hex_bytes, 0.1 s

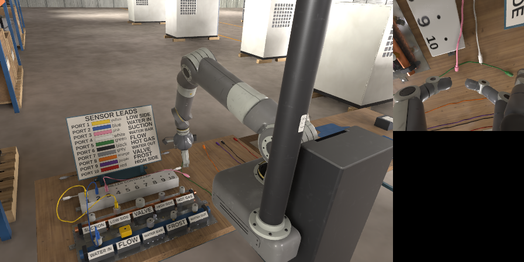R -35 793 1213, 6 100 7, -17 -6 98, 26, tips 0 -26 158, 30 125 157, 0 24 160, -30 124 157. Base. Camera 898, 1 45 89, 100 -3 0

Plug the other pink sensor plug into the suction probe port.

7FA8048297F97E7805D45800800800800800800800800800800800800800800800
